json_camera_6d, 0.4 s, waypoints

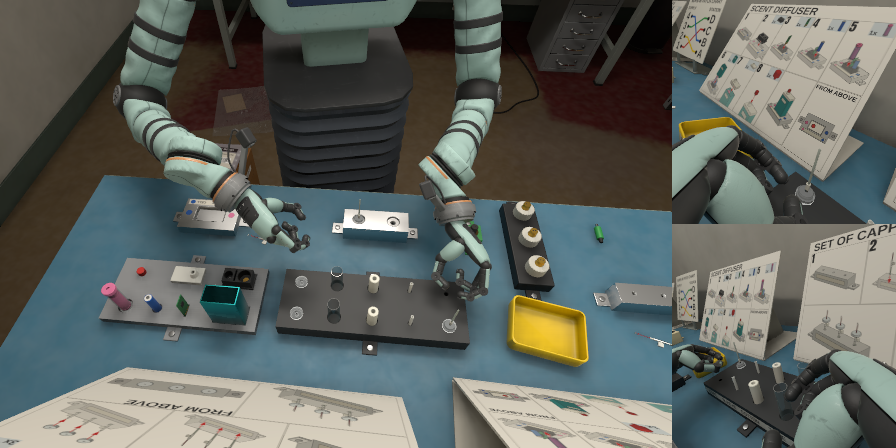R -45 8 627, 81 18 55, 22 78 -58, 18, tips 13 18 91, 14 61 91, 5 37 63. L 177 110 605, -46 89 4, -83 -44 34, 6, tips 15 -26 91, 15 -53 92, 5 -37 62. Camera 618, -1 -59 -81
{"right": {"position": [-0.045, 0.008, 0.627], "rotation": [0.538, -0.595, -0.597, 0.220, 0.783, -0.582], "gripper": 0.018, "thumb": [0.013, 0.018, 0.091], "index": [0.014, 0.061, 0.091], "middle": [0.005, 0.037, 0.063]}, "left": {"position": [0.177, 0.110, 0.605], "rotation": [-0.317, -0.117, -0.941, -0.830, -0.445, 0.336], "gripper": 0.006, "thumb": [0.015, -0.026, 0.091], "index": [0.015, -0.053, 0.092], "middle": [0.005, -0.037, 0.062]}}

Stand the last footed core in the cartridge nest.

{"right": {"position": [-0.045, 0.008, 0.627], "rotation": [0.538, -0.596, -0.597, 0.220, 0.783, -0.582], "gripper": 0.018, "thumb": [0.014, 0.018, 0.091], "index": [0.014, 0.061, 0.091], "middle": [0.005, 0.036, 0.062]}, "left": {"position": [0.176, 0.156, 0.598], "rotation": [-0.288, -0.106, -0.952, -0.862, -0.404, 0.306], "gripper": 0.006, "thumb": [0.015, -0.026, 0.091], "index": [0.015, -0.053, 0.092], "middle": [0.005, -0.037, 0.062]}}
